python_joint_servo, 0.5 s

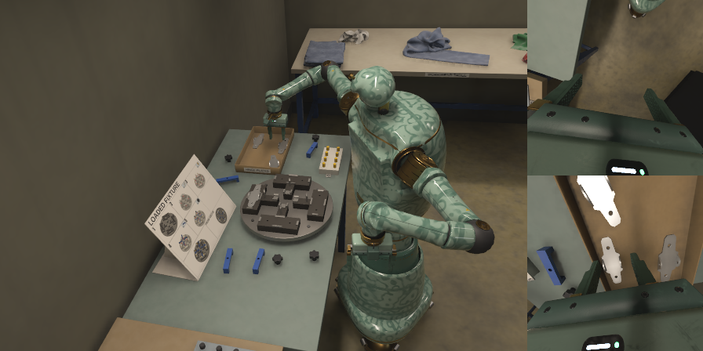R joints 64 100 -73 103 -114 86 -80, 330 -564 906, -1 0 -100, 86 -52 -1, 53. L joints 132 94 -107 121 -133 133 -131, 341 451 1045, 0 0 -100, -94 34 0, 110. Torso joints 302. Base. Camera 809 1279 2126, -16 -78 -61, -96 27 -9
right.servo_j([1.118, 1.744, -1.278, 1.805, -1.982, 1.501, -1.391])
right.gripper.move(0.053)
left.servo_j([2.306, 1.649, -1.874, 2.116, -2.313, 2.313, -2.284])
left.gripper.move(0.110)
torso.move(0.302)
base.move(0.000, 0.000, 0.000)

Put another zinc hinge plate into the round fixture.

right.servo_j([1.094, 1.793, -1.322, 1.724, -1.902, 1.421, -1.491])
right.gripper.move(0.028)
left.servo_j([2.306, 1.649, -1.873, 2.116, -2.314, 2.314, -2.284])
